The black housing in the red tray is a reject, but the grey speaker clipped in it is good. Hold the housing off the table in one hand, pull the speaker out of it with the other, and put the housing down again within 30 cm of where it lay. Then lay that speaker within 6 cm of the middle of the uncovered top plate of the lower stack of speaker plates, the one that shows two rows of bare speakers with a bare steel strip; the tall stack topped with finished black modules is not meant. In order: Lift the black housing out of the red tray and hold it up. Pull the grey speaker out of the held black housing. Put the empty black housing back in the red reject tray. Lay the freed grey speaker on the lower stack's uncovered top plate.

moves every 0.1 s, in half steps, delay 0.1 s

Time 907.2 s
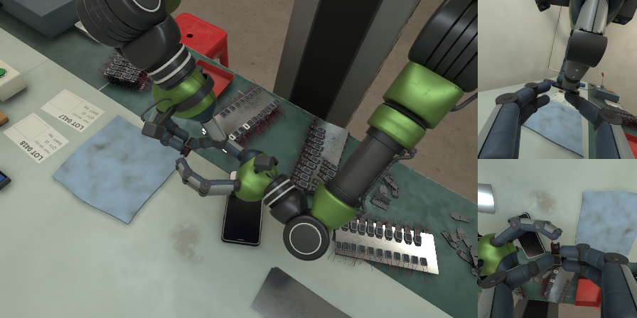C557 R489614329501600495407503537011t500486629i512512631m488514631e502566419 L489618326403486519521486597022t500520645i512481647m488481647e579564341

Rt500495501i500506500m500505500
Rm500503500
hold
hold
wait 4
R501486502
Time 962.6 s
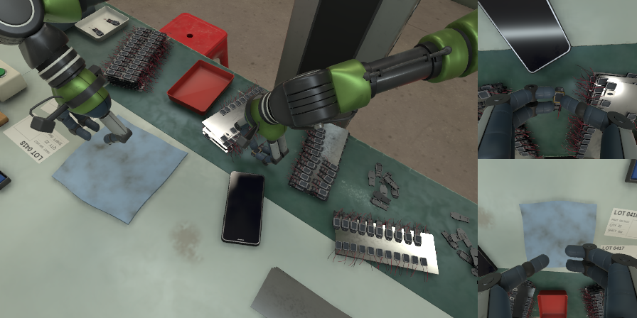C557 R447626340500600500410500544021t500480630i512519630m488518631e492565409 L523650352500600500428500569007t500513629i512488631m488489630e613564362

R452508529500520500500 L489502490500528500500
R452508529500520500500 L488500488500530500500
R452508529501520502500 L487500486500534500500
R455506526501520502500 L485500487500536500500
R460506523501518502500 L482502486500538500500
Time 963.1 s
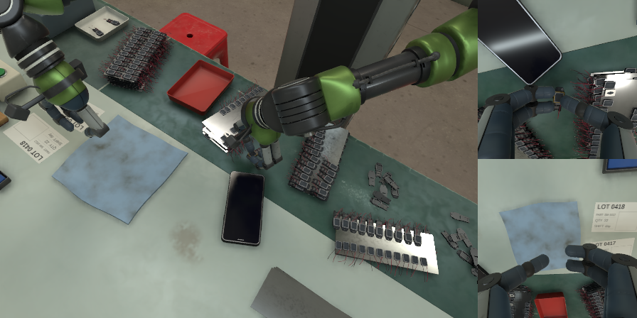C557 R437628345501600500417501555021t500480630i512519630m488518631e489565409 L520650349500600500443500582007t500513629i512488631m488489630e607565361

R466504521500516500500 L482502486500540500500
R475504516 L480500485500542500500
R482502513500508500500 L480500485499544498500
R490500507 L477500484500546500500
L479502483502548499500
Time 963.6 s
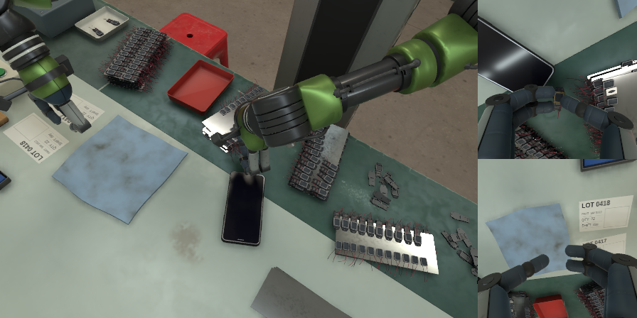C557 R431629349501600500422501563021t500480630i512519630m488518631e488565409 L516650346500600500468500595007t500513629i512488631m488489630e597566358

L477502484502550499500
L475502485500550500500
L475500485500550500500
L473500486500550500500
L473500486499550498500
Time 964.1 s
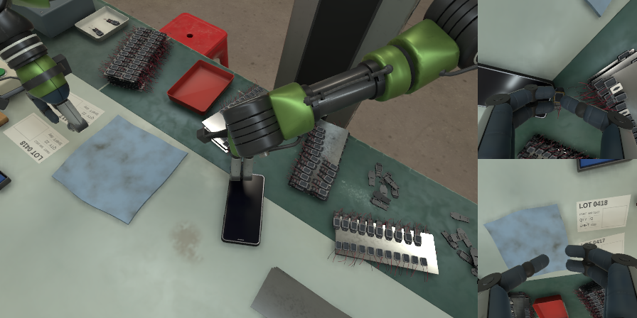C557 R430629349501600500422500563021t500480630i512519630m488518631e487565409 L511651343500600500501500600007t500513629i512488631m488489630e586566354

L472502487499550498500
L472502487500550500500
L472502489500550500500m500501500
L472500489500550500500
L472500489500548500500
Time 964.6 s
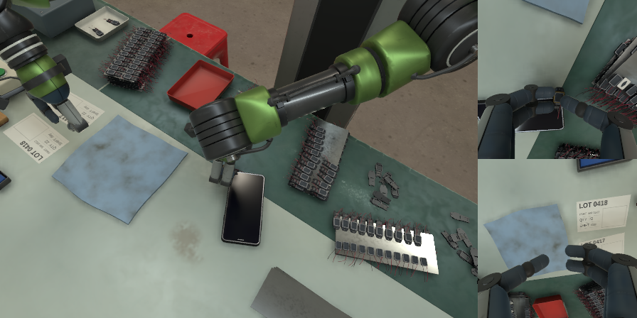C557 R430629349501600500422500563021t500480630i512519630m488518631e487565409 L506652340500600500535500594007t500513629i512488631m488489630e575564350

L471500490500548500500
L472500491500546500500
L472500491500546500500
L474500492500544500500
L474500492500542500500
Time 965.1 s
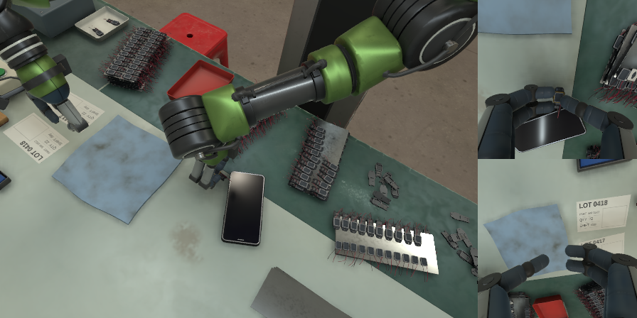C557 R430629349501600500422500563021t500480630i512519630m488518631e487565409 L500652338500600500563500578007t500513629i512488631m488489631e563561347

L477500493500540500500
L477500493500536500500
L480500494500534500500
L480500494500532500500
L482500495500530500500
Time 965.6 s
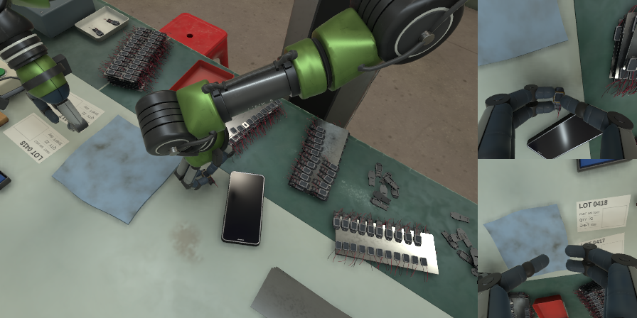C557 R430629349501600500422500563021t500480630i512519630m488518631e488565409 L495652337500600500581500559007t500513629i512488631m488489631e555557346

L485500496500526500500
L488500497500524500500
L489498496500520500500
L492500497498516501500
L493498499498512501500
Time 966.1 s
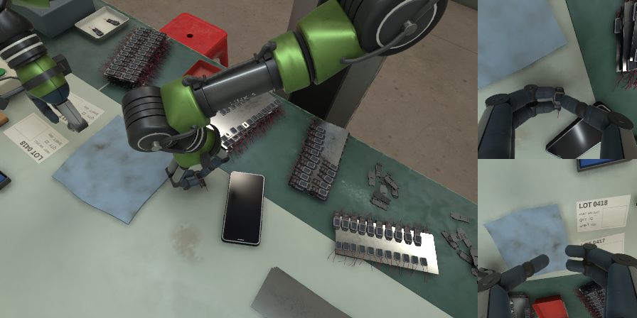C557 R430629349501600500422500563021t500480630i512519630m488518631e488565409 L492653336500600500590500544007t500513629i512488631m488489631e549555346

hold
L498498501500504500500
L502500499
hold
hold
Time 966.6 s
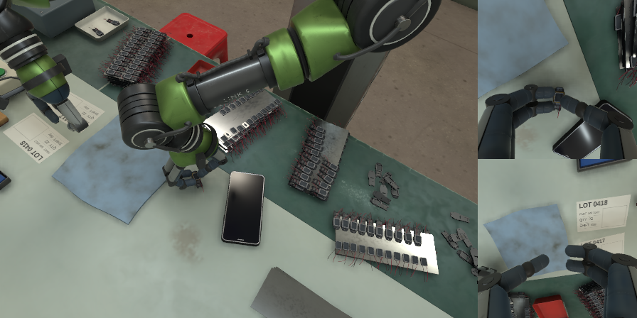C557 R430629349501600500422500563021t500480630i512519630m488518631e488565409 L491653336500600500591500540007t500513629i512488631m488489631e547554346

hold
hold
hold
hold
R504498500 L503496501
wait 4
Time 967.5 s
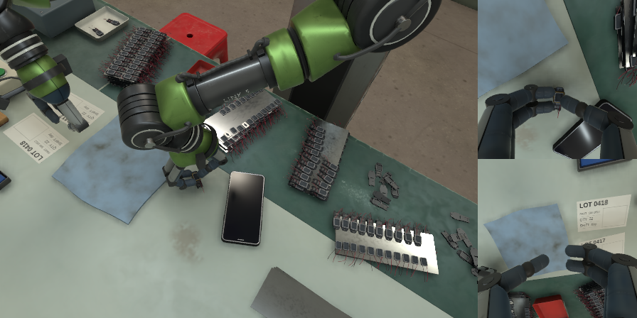C557 R431629349501600500422500563021t500480630i512519630m488518631e488565409 L491652336500600500591500540007t500513629i512488631m488489631e548554346

L503506501
L503512501
L503518501
L502516499
L502514499
L503512501
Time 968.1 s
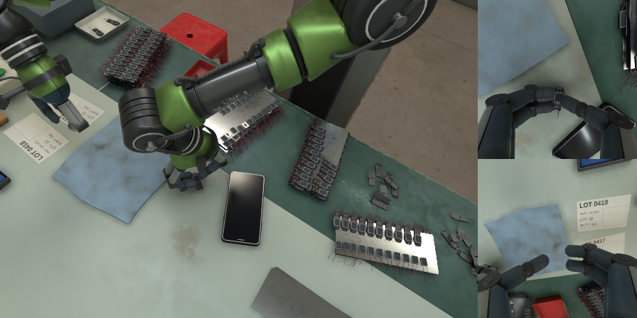C557 R431629349501600500422500563021t500480630i512519630m488518631e488565409 L491655336500600500591500540007t500513629i512488631m488489631e545552345

L503508501
L503504501
L503502501
hold
hold
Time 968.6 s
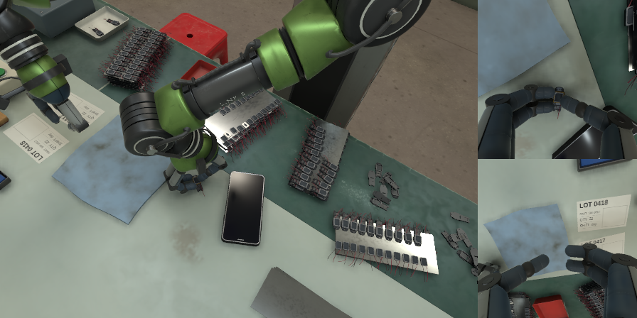C557 R431629349501600500422500563021t500480630i512519630m488518631e488565409 L491657336500600500591500540007t500512628i512488631m488489631e543551345

hold
Lm500501500
Lt500499500i500501500
Lt500501500i500499500m500499500
Lt500503500i500498500m500498500
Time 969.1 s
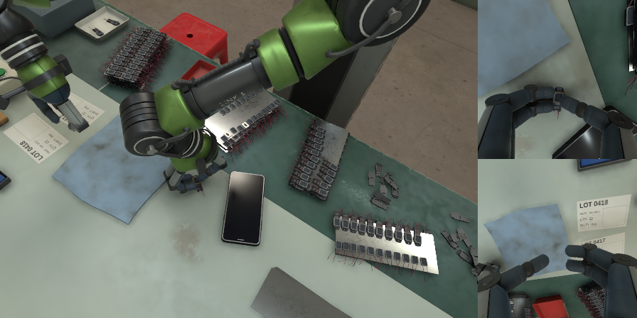C557 R431629349501600500422500563021t500480630i512519630m488518631e488565409 L491657336500600500591500540007t500512628i512488631m488489631e543551345

Lt500504500i500496500m500496500
Lt500505500i500495500m500495500
Lt500505501i500495500m500494500
hold
hold
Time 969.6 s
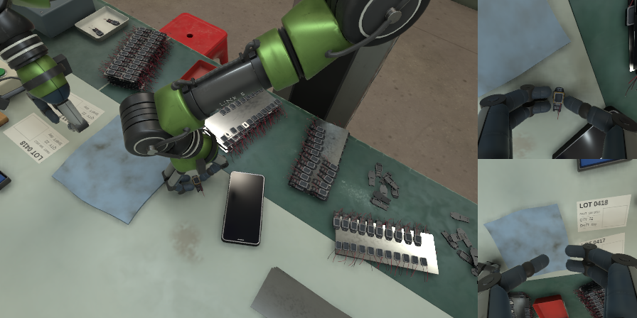C557 R431629349501600500422500563021t500480630i512519630m488518631e488565409 L491657336500600500591500540019t500518629i512482631m488483631e543551345

hold
Lt500501501
hold
Lt500502501
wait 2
L502492499
L502484499
L502474499
L503468501t500499500
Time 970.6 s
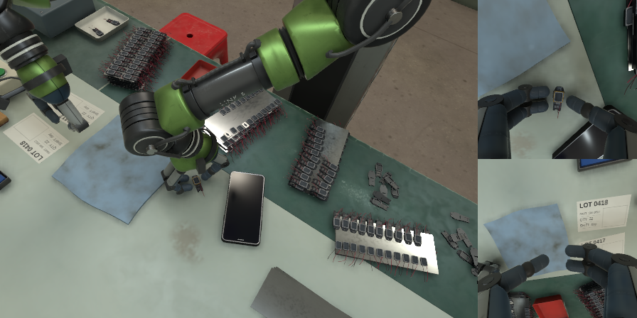C557 R431629349501600500422500563021t500480630i512519630m488518631e488565409 L491656335500600500591500540023t500521630i512481631m488481631e545552345

L503474501
hold
hold
hold
hold
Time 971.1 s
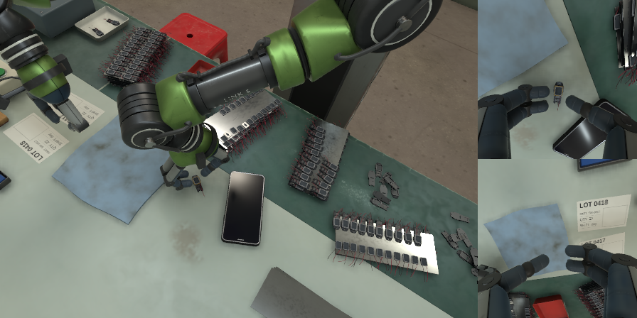C557 R431629349501600500422500563021t500480630i512519630m488518631e488565409 L491652335500600500591500540022t500520630i512481631m488481631e548554346

L504498500
L506500499503498501500
L508500498505496502500
L510500498508494503500
L514500496511492504500
L518500496512490503500
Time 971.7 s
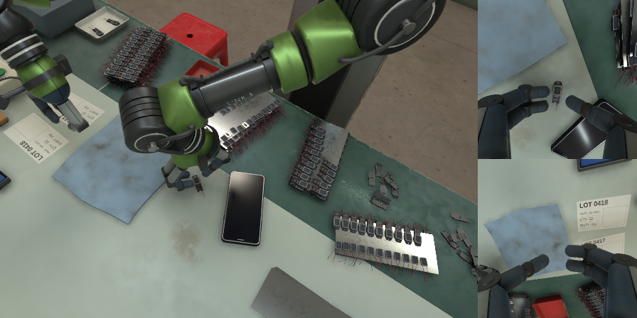C557 R431629349501600500422500563021t500480630i512519630m488518631e488565409 L492652335499600503590499543022t500520630i512481631m488481631e550555345

L520498495515488504500
L522498494518484505500
L523498493520482506500
L523496493524480509500
L523494493525480510500
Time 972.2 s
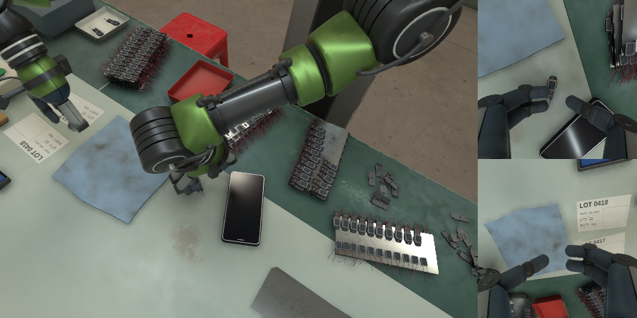C557 R431629349501600500422500563021t500480630i512519630m488518631e488565409 L495652334495599515585496552022t500520630i512481631m488481631e555557343

L523492493526478512500
L523490492527476514500
L523488492529474515500
L522484490530472517500
L521482488529472519500
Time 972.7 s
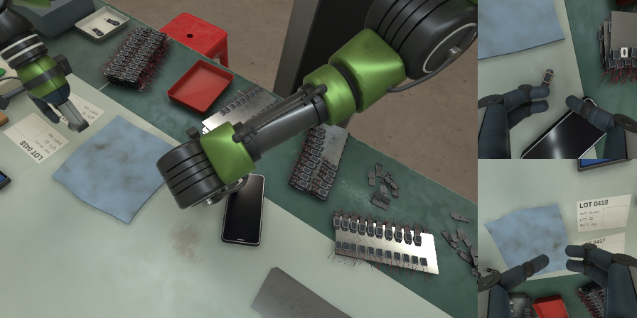C557 R431629349501600500422500563021t500480630i512519630m488518631e488565409 L499650333482593531576493564022t500520630i512481631m488481631e564560341

L518480487527470520500
L517478485528470522500
L516474482527468525500
L515470480528466527500
L514470478526466527500
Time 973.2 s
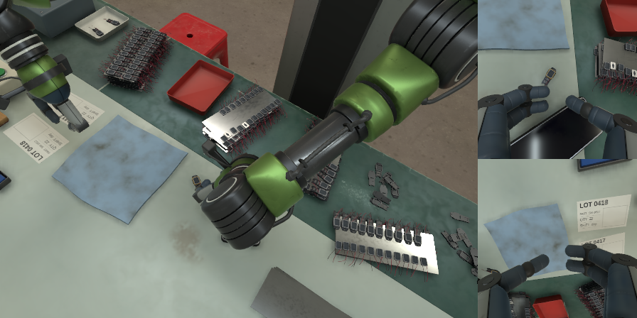C557 R431629349501600500422500563021t500480630i512519630m488518631e488565409 L502645330461582542563490577022t500520630i512481631m488481631e573563341

L512468474525466530500
R504498498501498502500 L513466472524464531500
R509500496501496502500 L513464467522464532500
R517502490499490503500 L514464465520464533500
R526504485500486500500 L515462462518464533500
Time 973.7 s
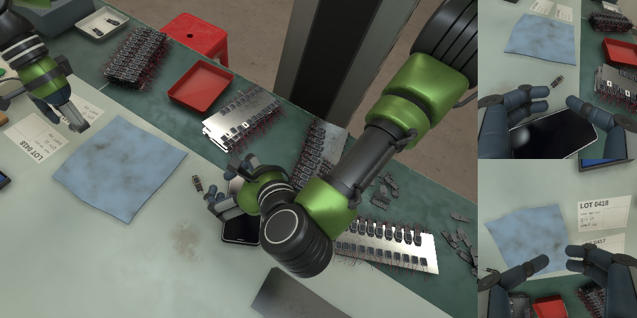C557 R432629348500600500421500562021t500480630i512519630m488518631e488565409 L503638324436564541545488589022t500520630i512481631m488481631e582565343

R536506478500480500500 L516462459516462534500
R545508474501476502500 L520460457516462534500
R552510471501470502500 L521460455514462533500
R561512469501466502500 L522460454511464532500
R569514467500462500500 L525462455509464533500
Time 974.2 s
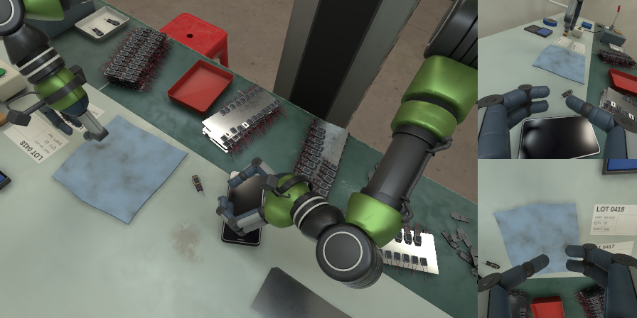C557 R440631343499600501412499548021t500480630i512519630m488518631e490565408 L506630315414543528524486596022t500520630i512481631m488481631e588566347

R575516467500460500500 L526464457507466532500
R580520469500456500500 L529466458506466531500
R586522470500454500500 L529464458505468529500
R589526473500454500500 L529466459504468527500
R591528477500454500500 L530468461501470526500
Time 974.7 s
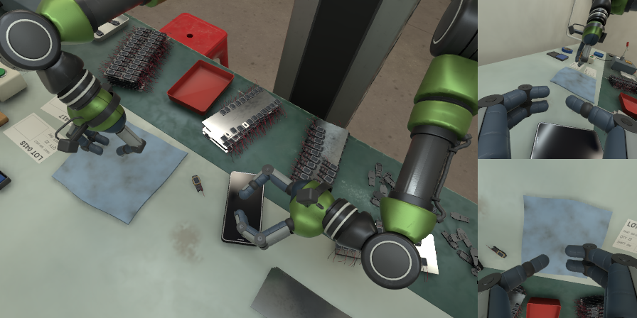C557 R456635337498600501402498520021t500480630i512519630m488518631e492565407 L511623306403524509505485599022t500520630i512481631m488481631e591566352

R591530481500454500500 L529470464500472524500
R590532484499452498500 L529474468501474521500
R588534489499454498500 L528476471500478520500
R585536493499454498500 L526478475500480518500
R581534497499458498500 L524482480500482513500
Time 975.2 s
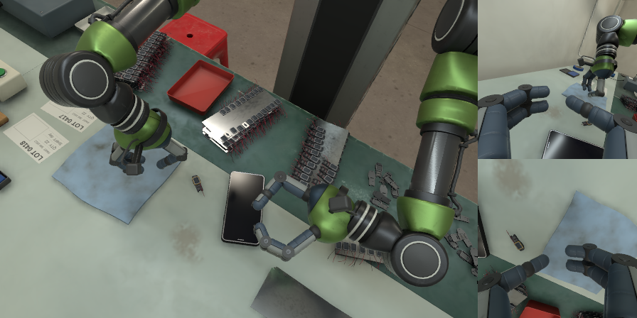C557 R473642334498600500401498488021t500480630i512519630m488518631e495565406 L517618299401509492491485598022t500520630i512481631m488481631e593566355

R575534500499460498500 L519486484499486512500
R570532502499464498500 L515488489500490509500
R563530506501468497500 L510492493
R554524506501472497500 L505494497499496503500
R545520505501476497500
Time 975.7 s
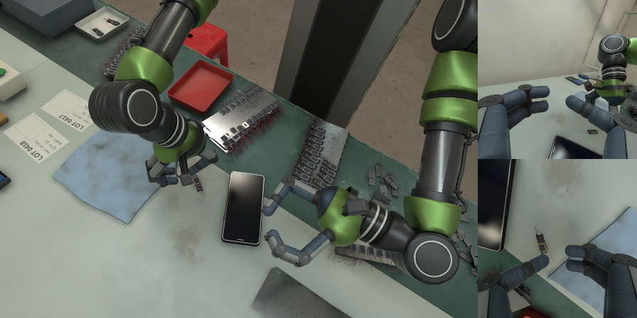C557 R486648334499600500407499464021t500480630i512519630m488518631e497565405 L520615296401504485485484598022t500520630i512481631m488481631e593566356

R534514506499482498500
R523510507499488498500
R513506505
hold
hold
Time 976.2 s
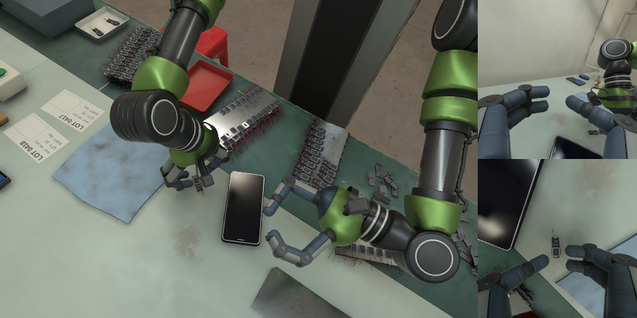C557 R491651334500600500410500457021t500480630i512519630m488518631e498565405 L520615296401504485484484598022t500520630i512481631m488481631e593566357

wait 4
R499500503 L499500503
hold
hold
hold
R499498503 Lt500501500
Lt500507507i500493506m500494506
Lt500524516i500477515m500477515
Lt500542516i500458516m500458516
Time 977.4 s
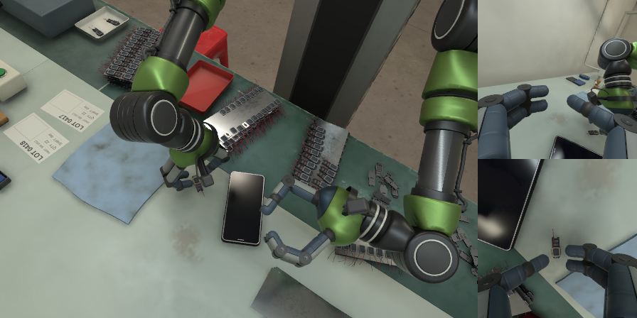C557 R491651335500600500410500457021t500480630i512519630m488518631e498565405 L519615296401504485484485598040t500529638i512473639m488473639e593566357

Lt500542508i500454508m500454508
hold
Lt500515498i500485498m500485498
hold
Lt500504499
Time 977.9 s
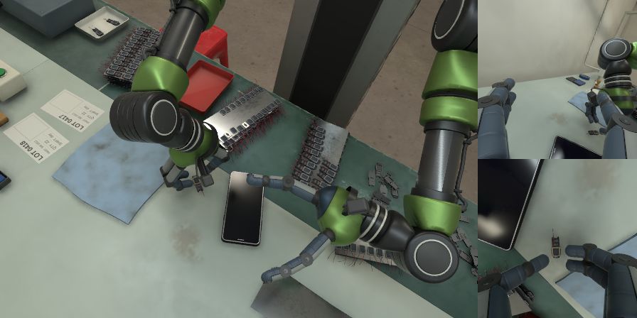C557 R491651335500600500410500457021t500480630i512519630m488518631e498565405 L519615296401504485484485598126t500574646i512426647m488426647e593566357

R501502502 Lt500496500i500504500m500504500
R501510502 Lt500488500i500512500m500512500
R500522504 Lt500488500
R500526504 Lt500489499i500510499m500510499
R500526504 Lt500489499i500510499m500510499
R502522504 Lt500489500i500511500m500511500
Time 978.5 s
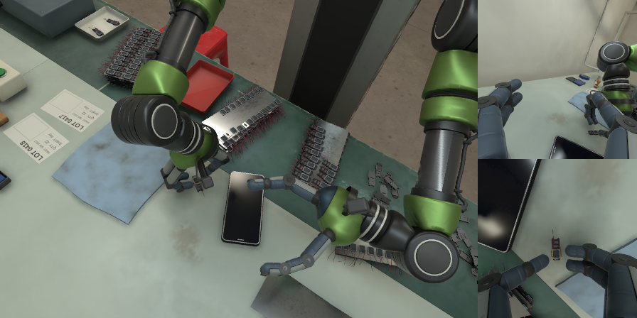C557 R491654335500600500410500457021t500480630i512519630m488518631e497565404 L519615296401504485484484598102t500560646i512441647m488441647e593566357

R501518502 Lt500488500i500512500m500512500
R501512502 Lt500487500i500512500m500512500
Lt500488500i500512500m500512500
Lt500488500i500512500m500512500
Lt500488500i500512500m500512500
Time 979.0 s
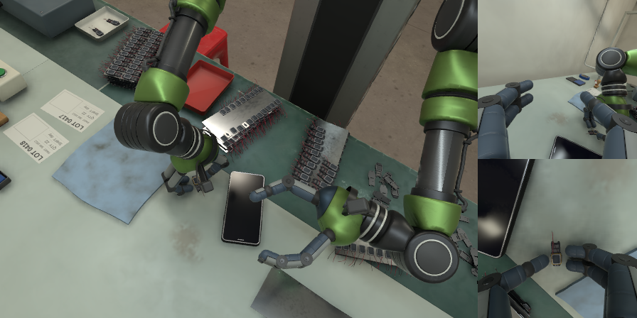C557 R491657335500600500410500457021t500480629i512519630m488518631e497565403 L519615296401504485484485598065t500541645i512459647m488458647e593566357

Lt500488500i500512500m500512500
Lt500488500i500512500m500512500
Lt500488500i500512500m500512500
Rt500504500i500496500m500496500 Lt500495500i500510500m500510500
Rt500505500i500495500m500495500 Lt500495500i500505500m500505500
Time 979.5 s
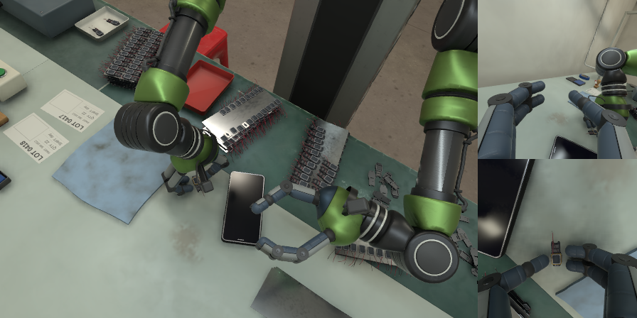C557 R491657335500600500410500457021t500480629i512519631m488518631e497565403 L519615296401504485484484598029t500523646i512476647m488476647e593566357

Rt500505500i500495500m500495500 Lt500497499i500502499
Rt500505500i500495500m500495500 Lt500488496i500507497m500507497
Rt500505500i500495500m500495500 Lt500496499i500504499m500504499
Rt500505500i500495500m500495500 Lt500492497i500507498m500508498
Rt500500499i500499500m500499499 Lt500506503i500498502m500498502
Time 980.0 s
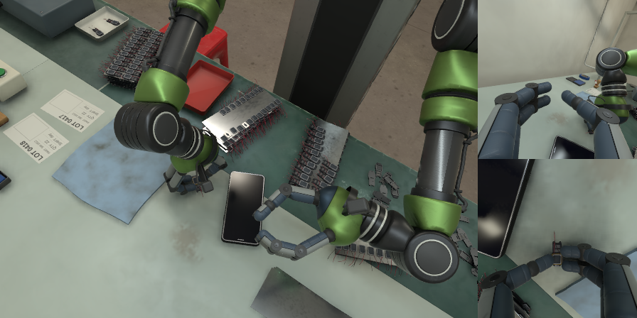C557 R491657335500600500410500457007t500488629i512512631m488512631e497565403 L519615296401504485484485598013t500514643i512484645m488484645e593566357

Rt500502498i500498498m500497497 Lt500506503
Lt500506502
Rt500503499i500498498 Lm500498500
Ri500498499
hold
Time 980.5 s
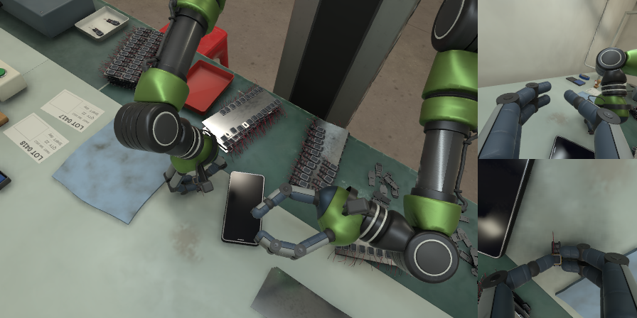C557 R491657335500600500410500457007t500488629i512511630m488512631e497565403 L519615296401504485484484598020t500519645i512482647m488482647e593566357

hold
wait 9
R501498502
R501494502
R501490502
R501486502
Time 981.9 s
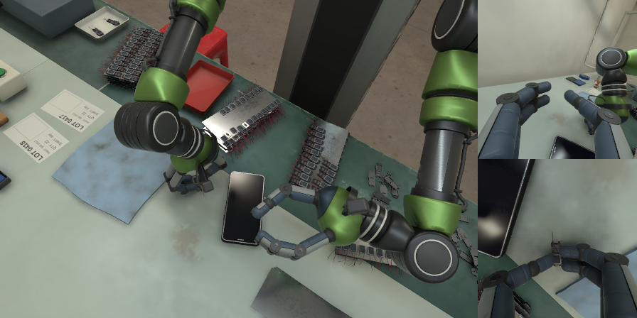C557 R491656335500600500410500457007t500488629i512511630m488512631e497565403 L519615296401504485484484598021t500519645i512482647m488481646e593566357

R501482502
R501480502
R501478502
R499476503
hold
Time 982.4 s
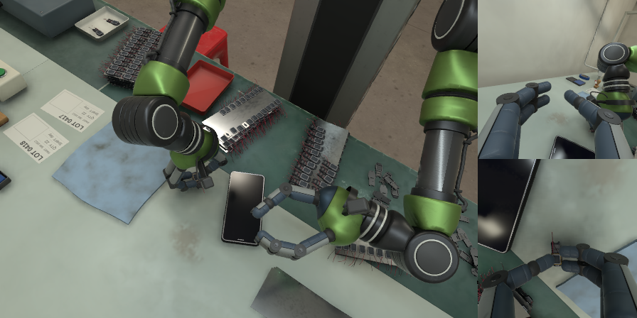C557 R491652335500600500410500457007t500488629i512511630m488512630e498565405 L519615296401504485484485598021t500519645i512482647m488481646e593566357

hold
hold
Rt500504498m500497500
hold
hold
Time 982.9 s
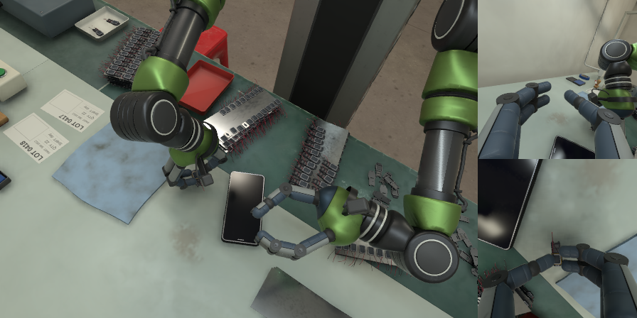C557 R491651335500600500410500457006t500488629i512511630m488513632e498565405 L519615296401504485484484598021t500519645i512482647m488481646e593566357

R499494498500502500500
R498490496498506501500i500499500m500496498
R497484493499512503500
R494476492497518504500
R490468487498524505500
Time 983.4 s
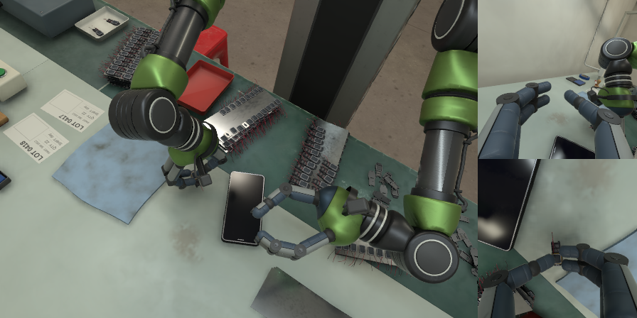C557 R490649334499600499408499461006t500488629i512511631m488513632e498565406 L519615296401504485484485598021t500519645i512482647m488481646e593566357

R489460485496530506500
R488452484495536504500
R488446484495540504500
R490440485496544502500
R491436486496546500500 L499498503
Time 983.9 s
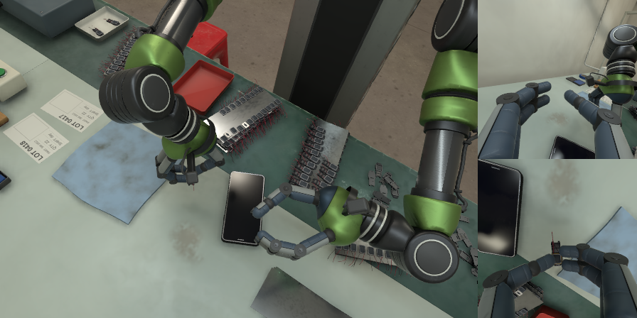C557 R488640331496600498401495484006t500488629i512511631m488513632e499566410 L519615296401504485484484598021t500519645i512482647m488481646e593566357

R494434487495546498500 L494500507501502502500
R497430488495546498500 L486502513501506502500
R498430490496544495500 L474508525500512504500
R502430495497542495500 L464512535498518505500
R503434496497540493500 L454516548499522507500
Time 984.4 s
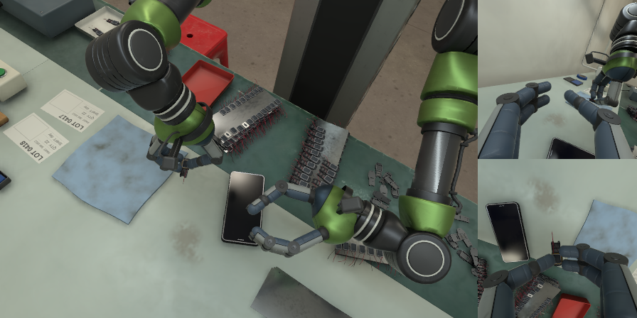C557 R487627328497600496401497515006t500488629i512511631m488513632e500566414 L516616299401502490489484598021t500519645i512482647m488481646e592566354

R504438498497536493500 L447516556497526508500
R504446500497532493500 L444516564498528510500
R505452502497526493500m500495497 L444514569498528510500
R504462500497520495500 L450512568500526509500
R504474500497514495500 L457508563499524507500
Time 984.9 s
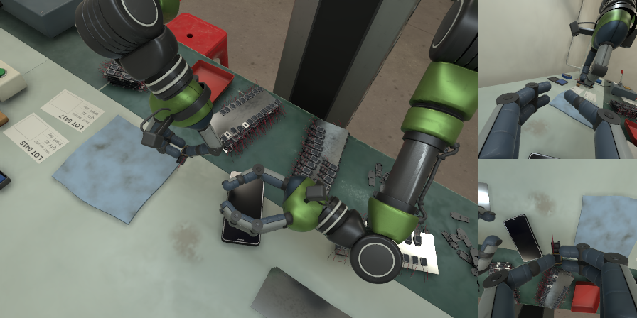C557 R488616328500600495407502536006t500488629i512511631m488512632e501566418 L505619311400495507508485599021t500519645i512482647m488481646e588565346

R503484501 L469506550501520506500
L477504540500514504500
L476502529500510504500
L472500524502504504500
L465498523503502505500
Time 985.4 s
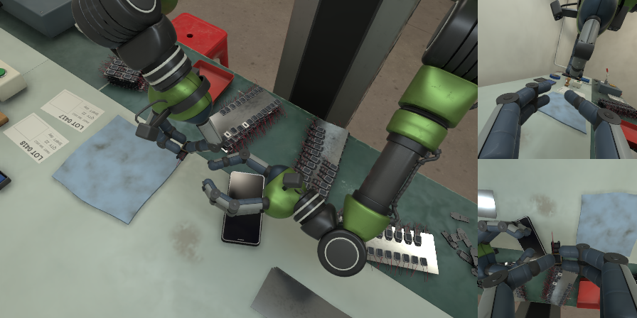C557 R488614328502600494408504539006t500488629i512511631m488512632e502566418 L499620319402492517518486597021t500519645i512482647m488481646e584565342

L459496522503500507500
L458496522503502507500
L461498521503502507500
L467498518
L476498514502500504500
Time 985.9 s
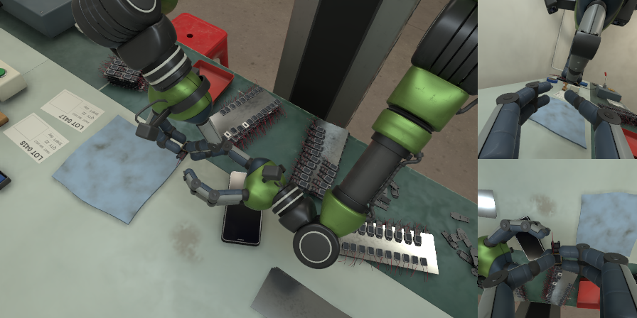C557 R488614328502600494408504539006t500488629i512511631m488512632e502566418 L491620323402487517519484597021t500519645i512482647m488481646e578563338

hold
hold
L499500503
hold
hold
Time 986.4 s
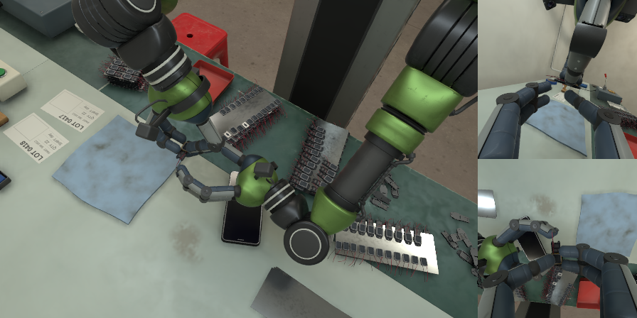C557 R488614328502600494408504539006t500488629i512511631m488512632e502566418 L489620324402486517519484597021t500519645i512482647m488481646e576563337

hold
L499496503
L499492503
L497490504
L497490504
hold
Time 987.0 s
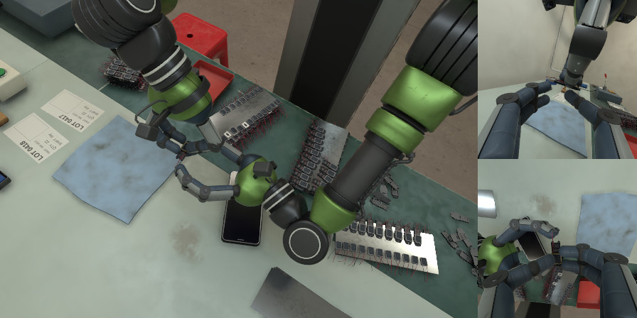C557 R488614328502600494408504539006t500488629i512511631m488512632e502566418 L489619324402486517519484597021t500519645i512482647m488481646e577563339

L499494503
hold
hold
L501496502
hold
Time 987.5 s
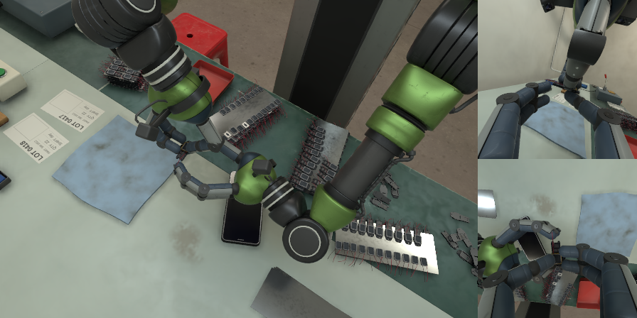C557 R488614328502600494408504539006t500488629i512511631m488512632e502566418 L488618324402486517519484597021t500519645i512482647m488481646e577563339

hold
hold
L500498500
L498496501
hold
hold
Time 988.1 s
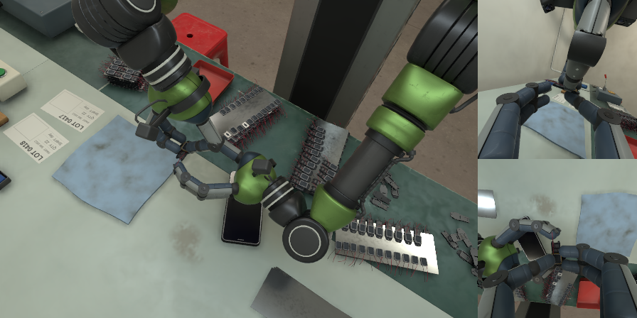C557 R488614328502600494408504539006t500488629i512511631m488513632e502566418 L488618324402486517519484597021t500519645i512482647m488481646e578563340

hold
Rt500505497m500493496 Lt500501500i500499500
Rt500511492i500494497m500489493
R503502501t500516487i500489494m500484489 L500496500495500503500
R503506501t500518485i500487493m500482488 L500494500487502506500
R503512501t500518486 L497490499478502510500t500501501
